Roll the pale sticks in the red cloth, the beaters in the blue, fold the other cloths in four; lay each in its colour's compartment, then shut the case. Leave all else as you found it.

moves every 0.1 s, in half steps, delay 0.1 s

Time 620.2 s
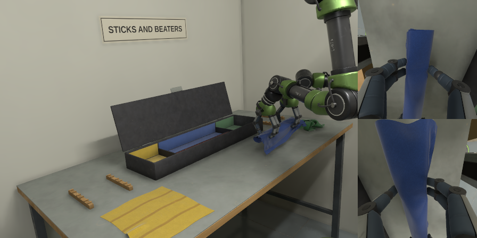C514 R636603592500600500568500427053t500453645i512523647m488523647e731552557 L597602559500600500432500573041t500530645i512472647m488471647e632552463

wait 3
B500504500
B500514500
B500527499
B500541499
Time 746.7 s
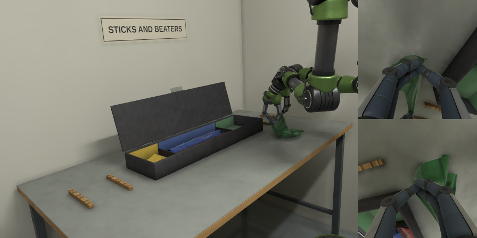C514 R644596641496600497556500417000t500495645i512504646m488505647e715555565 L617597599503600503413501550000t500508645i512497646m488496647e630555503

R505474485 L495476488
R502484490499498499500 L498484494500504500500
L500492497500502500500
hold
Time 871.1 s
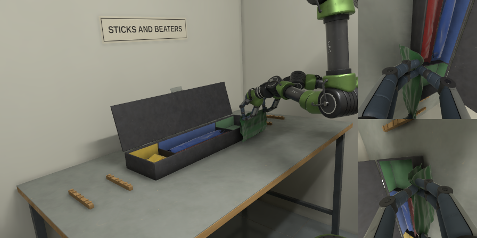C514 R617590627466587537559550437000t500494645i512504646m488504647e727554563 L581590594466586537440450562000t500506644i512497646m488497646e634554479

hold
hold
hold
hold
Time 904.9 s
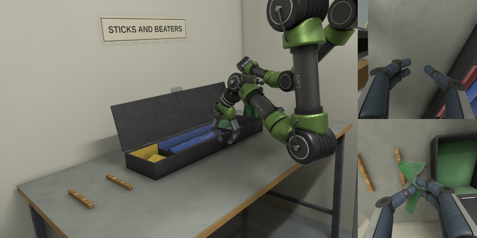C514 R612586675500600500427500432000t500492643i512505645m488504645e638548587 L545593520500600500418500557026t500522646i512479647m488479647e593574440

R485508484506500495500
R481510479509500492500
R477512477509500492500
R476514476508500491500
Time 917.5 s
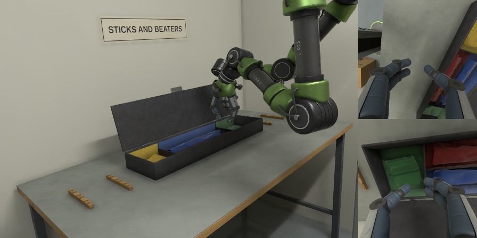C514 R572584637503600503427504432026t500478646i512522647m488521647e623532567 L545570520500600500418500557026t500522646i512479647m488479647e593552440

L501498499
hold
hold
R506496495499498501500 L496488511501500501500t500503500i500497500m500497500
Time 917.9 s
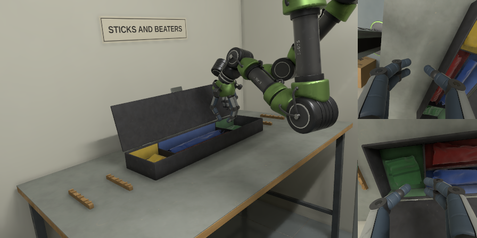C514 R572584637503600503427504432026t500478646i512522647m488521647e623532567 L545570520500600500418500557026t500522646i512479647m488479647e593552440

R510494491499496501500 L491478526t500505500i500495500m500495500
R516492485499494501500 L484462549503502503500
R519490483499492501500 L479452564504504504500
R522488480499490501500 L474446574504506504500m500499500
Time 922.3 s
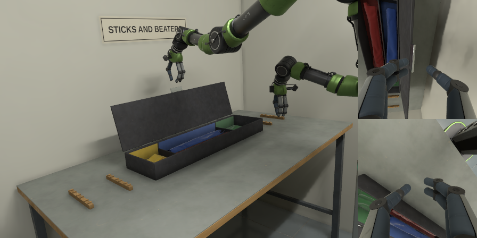C514 R621585585499600500505500400026t500478646i512522647m488521647e686550512 L498538628491599510432486572036t500527646i512474647m488474647e551496531

hold
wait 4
L500502494
L500508494
L502516493499500499500
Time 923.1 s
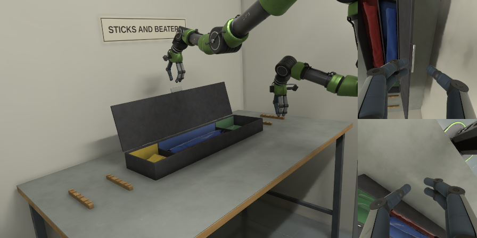C514 R621585585500600500505500400026t500478646i512522647m488521647e686550512 L498539628491599510432486572036t500527646i512474647m488474647e551497531

L502520493
L503524492497500497500
L503526492
L505526493497500497500
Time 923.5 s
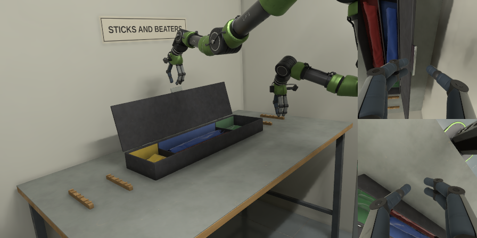C514 R621585585500600500505500400026t500478646i512522647m488521647e686550512 L498543627492599509432488572036t500527646i512474647m488474647e551497531

L505526493
L503526492497500497500
L503524492
L503522492
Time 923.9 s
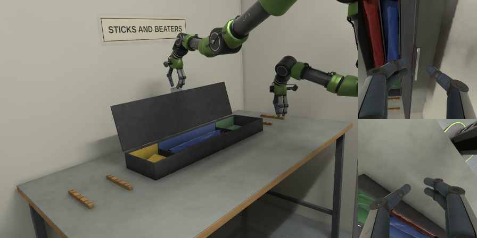C514 R621585585500600500505500400026t500478646i512522647m488521647e686550512 L499547627493599508432490572036t500527646i512474647m488474647e551497531

L505516493499500499500
hold
L502502496
hold
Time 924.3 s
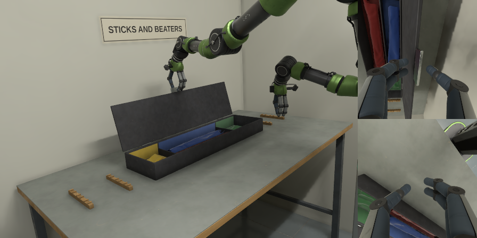C514 R621585585500600500505500400026t500478646i512522647m488521647e686550512 L499550626494600507432491572036t500527646i512474647m488474647e551497531

hold
hold
Lt500495500i500505500m500505500
hold
Lt500495500i500505500m500505500
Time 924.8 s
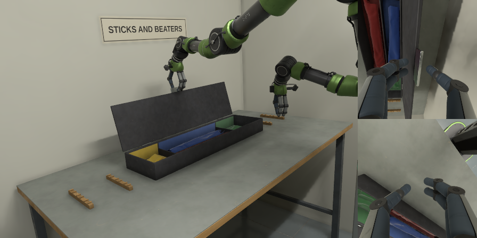C514 R621585585500600500505500400026t500478646i512522647m488521647e686550512 L499551626494600506432491572032t500525646i512476647m488476647e551497531

Lt500495500i500505500m500505500
Lt500495500i500505500m500505500
Lt500495500i500505500m500505500
Lt500495500i500505500m500505500
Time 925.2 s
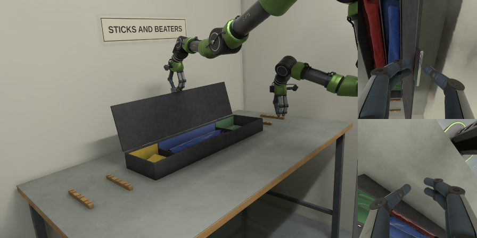C514 R621585585500600500505500400026t500478646i512522647m488521647e686550512 L499551626494600506432491572020t500519646i512482647m488482647e551497531

Lt500495500i500505500m500505500
Lt500495500i500506500m500505500
Lt500495500i500506500m500506500
Lt500497500i500506500m500506500
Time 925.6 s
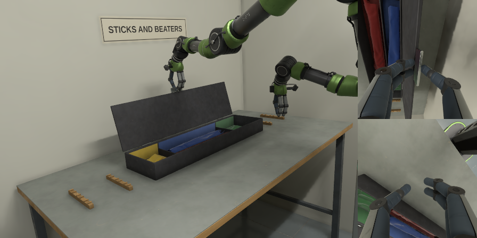C514 R621585585500600500505500400026t500478646i512522647m488521647e686550512 L499551626494600506432491572010t500514646i512487647m488487647e551497531

Lt500500499i500506500m500506500
Li500501500m500503500
Lt500493497i500504498m500504498
Lt500487495i500507496m500506496
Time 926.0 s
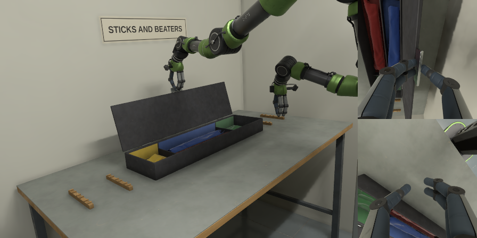C514 R621585585500600500505500400026t500478646i512522647m488521647e686550512 L499550626494600506432491572006t500514646i512491647m488491647e551497531

Lt500484493i500510495m500509495
Lt500486494
hold
Lt500487495
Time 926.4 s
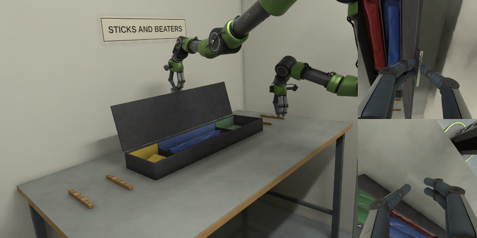C514 R621585585500600500505500400026t500478646i512522647m488521647e686550512 L499551626494600506431491572003t500511645i512492646m488491646e551497531

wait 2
L509494489503500503500
L518492478505500506500
L532490464508500509500
R502498496 L543488452512500511500
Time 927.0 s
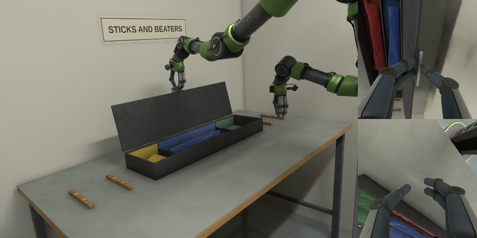C514 R621585585500600500505500400026t500478646i512522647m488521647e686550512 L501550624492599509432488572002t500511645i512492646m488492646e554506527

L549490443513500512500
L550492442513500512500
L552496444512500513500
L550500445513500512500
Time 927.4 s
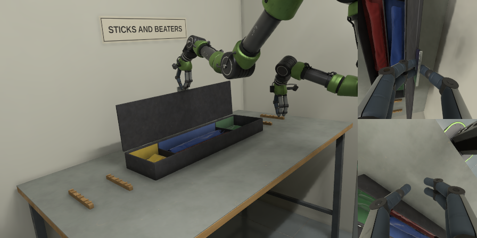C514 R621585585500600500505500400026t500478646i512522647m488521647e686550512 L508548616485598516433478571002t500510645i512491647m488491646e559520519

L550504445513500512500
L549508443513500512500
L549512443512500513500
L547516445512500513500
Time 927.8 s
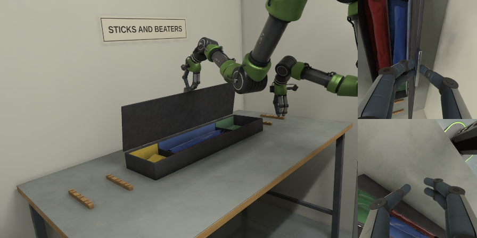C514 R621585585500600500505500400026t500478646i512522647m488521647e686550512 L518550606477594525435466568001t500510645i512491647m488491646e569535504

L547520448513500512500
L546524446513500512500
L546526449513500512500
L544530447513500512500
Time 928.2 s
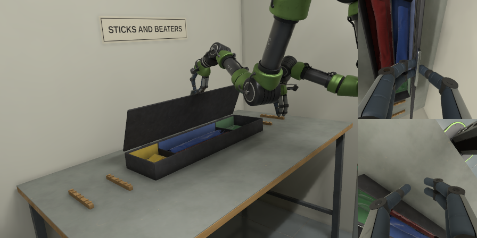C514 R621585585500600500505500400026t500478646i512522647m488521647e686550512 L526553597470590532438456565001t500509645i512491647m488491646e576544491

L543532452515500514500t500490496i500511495m500511496
L541534453513500512500
L534532460511500512500
L526526469508500509500
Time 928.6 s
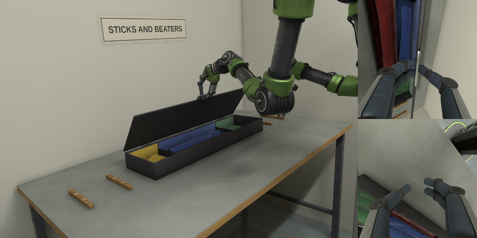C514 R621585585500600500505500400026t500478646i512522647m488521647e686550513 L532558591464585538442448562001t500509644i512491647m488491647e580548481

L515514481
L506506489
hold
hold
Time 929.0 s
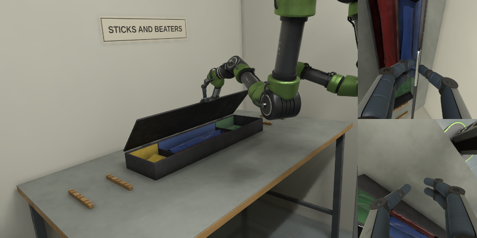C514 R621585585500600500505500400026t500478646i512522647m488521647e686550513 L535561588461583541443444560001t500509644i512491647m488491647e583550474

L505506490503500503500
L512516481507500505500
L523530472509500508500
L528542465512500511500t500491496i500512494m500512494
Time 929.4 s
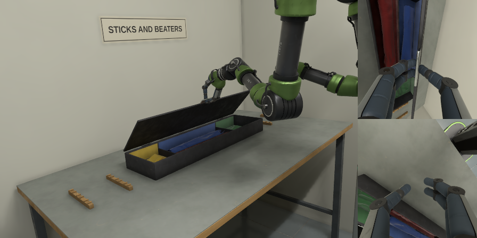C514 R621585585500600500505500400026t500478646i512522647m488521647e686550513 L536563587460581542444442559001t500509644i512491647m488491647e583551472

L531550462513500512500
L531556462513500512500
L529560464513500512500
L526562466512500513500
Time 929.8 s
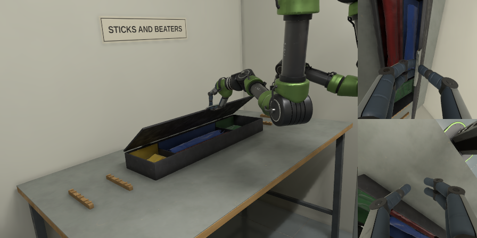C514 R621585585499600500505500400026t500478646i512522647m488521647e686550513 L541571581455575548448434554001t500508644i512491647m488491647e586553461

L523564469512500513500t500493497
L521564473515500514500
L518566476515500514500
L517570477515500514500
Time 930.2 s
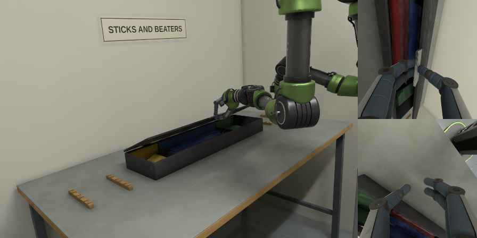C514 R621585585499600500505500400026t500478646i512522647m488521647e686550513 L546583576448566555455425548001t500508644i512491647m488491647e587553451

L514570480513500512500
L511570482513500512500
L508562488512500511500
L505552490511500509500t500494499i500514494m500514494
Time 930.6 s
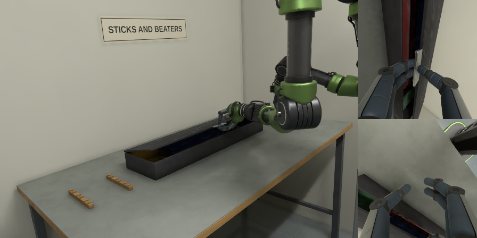C514 R621585585500600500505500400026t500478646i512522647m488521647e686550513 L548593574444558559460419542001t500508643i512490647m488490647e587553450

L502536493507500507500
L499526496504500504500
L497514497
hold
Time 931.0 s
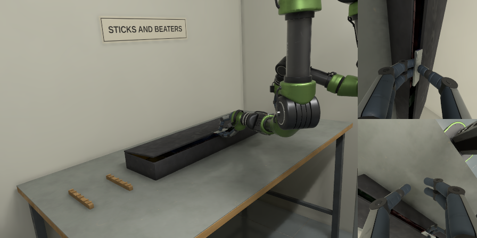C514 R621585585500600500505500400026t500478646i512522647m488521647e686550513 L549599573442553562464415539001t500508644i512490647m488490647e587553451

hold
hold
L497502500
L496504498501498501500i500515493m500515492
L496506498
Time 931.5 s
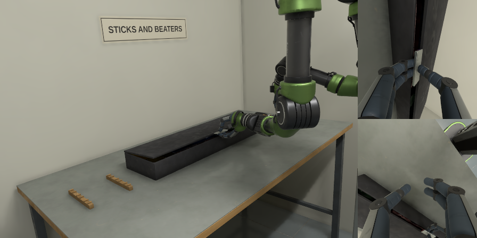C514 R621585585500600500505500400026t500478646i512522647m488521647e686550513 L549600573442553562464415539001t500508644i512490647m488490647e587553451

L496508498503500503500
L496510498
L496512498503500500500
L497512500503498500500
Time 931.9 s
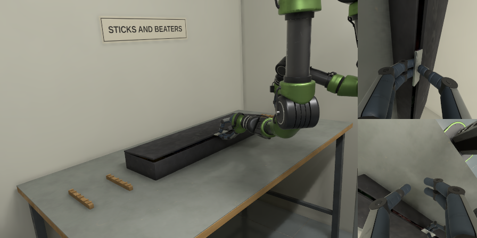C514 R621585585499600500505500400026t500478646i512522647m488521647e686550513 L549602573441551563466414538001t500508644i512490647m488490647e587553452

L497512500
L497508500501498501500
L496506498501500501500
hold
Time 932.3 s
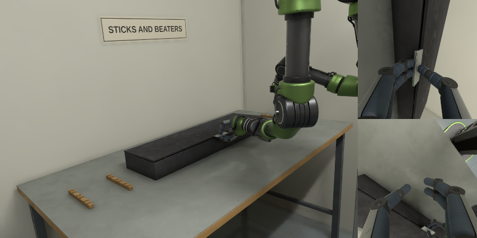C514 R621585585500600500505500400026t500478646i512522647m488521647e686550513 L549604573441550563466413536001t500508644i512490647m488490647e587553454

L496502498
hold
hold
hold
L496500498
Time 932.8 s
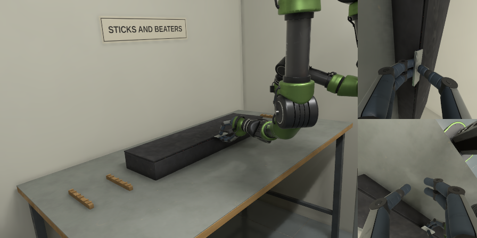C514 R621585585500600500505500400026t500478646i512522647m488521647e686550513 L549604573441549564466413536001t500508644i512490647m488490647e587553454

L497502500
L497504500501498501500
L497506500
hold
Lt500494498i500516492m500516492
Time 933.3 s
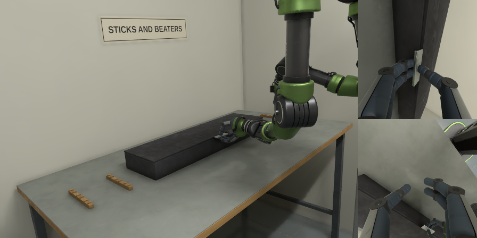C514 R621585585500600500505500400026t500478646i512522647m488521647e686550513 L549605573440548564467412535001t500508644i512490647m488490647e587553455

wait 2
Lt500497499i500508496m500508496
Lt500499500i500500501m500499500
Lt500501500i500498500m500498500
Lt500503500i500497500m500497500
Lt500504500i500496499m500497500
Lt500508500i500492499m500492499
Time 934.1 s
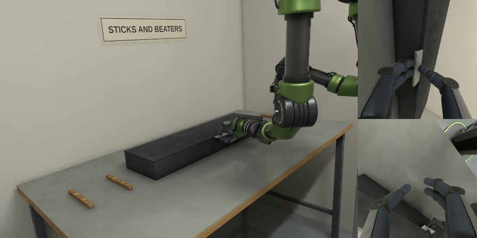C514 R621585585500600500505500400026t500478646i512522647m488521647e686550513 L549605573440548564467412535006t500511644i512488647m488488647e587553455

L499500499t500515501i500488500m500488500
Lt500515501
Lt500507501i500494500m500494500
Lt500501500
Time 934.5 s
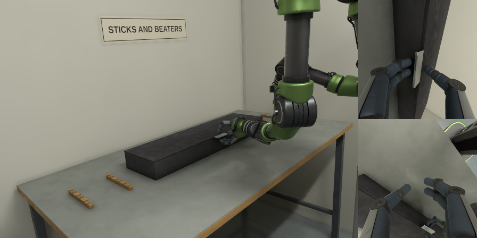C514 R621585585500600500505500400026t500478646i512522647m488521647e686550513 L549605573440549563467413536029t500524645i512478647m488478647e587553455

hold
hold
L505498493t500508500i500491500m500491500
L509498489t500516500i500483500m500483500
L517496483t500517500i500482500m500482500
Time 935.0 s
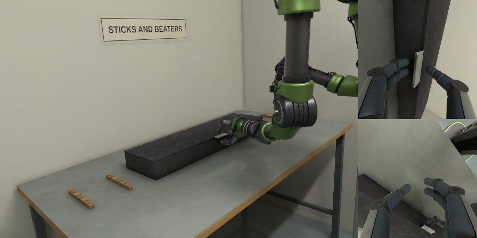C514 R621585585500600500505500400026t500478646i512522647m488521647e686550513 L549605572440549563467413536046t500532646i512469647m488469647e587553454

L520496477499500499500t500512500
L524494470
L528492465497500497500
L531484457496500496500
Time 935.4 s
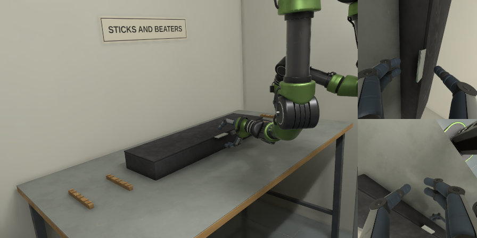C514 R621585585500600500505500400026t500478646i512522647m488521647e686550513 L553604568440550563466413536069t500544646i512457647m488457647e587553449

L533476450493502493500
L526458439488500489500
L518442433485500486500
L509428428481500482500
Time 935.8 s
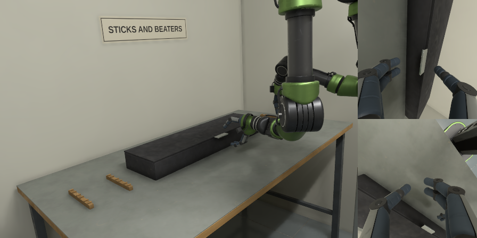C514 R621585585500600500505500400026t500478646i512522647m488521647e686550513 L557600560443556560462417541070t500544646i512457647m488457647e586552441

L503422428480500480500
L501430438481500482500
L501444453485500486500
L502466472
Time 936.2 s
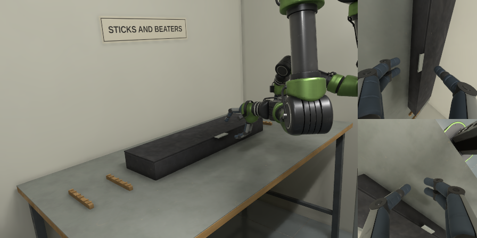C514 R621585585500600500505500400026t500478646i512522647m488521647e686550513 L558588548450568553453427549070t500544646i512457647m488457647e584549426

hold
hold
hold
hold
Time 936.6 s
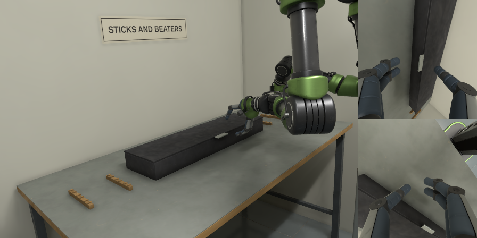C514 R621585585500600500505500400026t500478646i512522647m488521647e686550513 L558585546451570552452429551070t500544646i512457647m488457647e583548423

hold
hold
L500500500
hold
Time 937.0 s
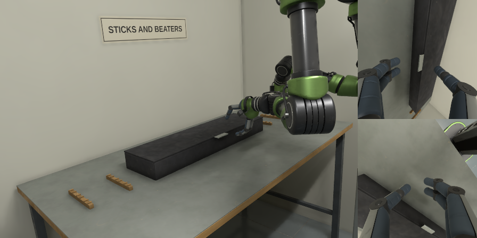C514 R621585585500600500505500400026t500478646i512522647m488521647e686550513 L558585546451570552452429551070t500544646i512457647m488457647e583548423

hold
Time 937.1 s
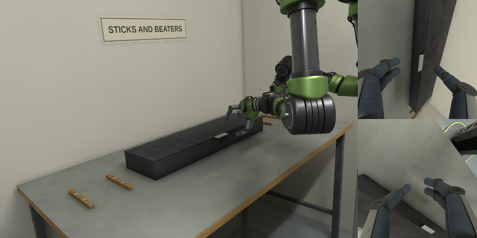C514 R621585585500600500505500400026t500478646i512522647m488521647e686550513 L558585546451570552452429551070t500544646i512457647m488457647e583548423

L500500500
done
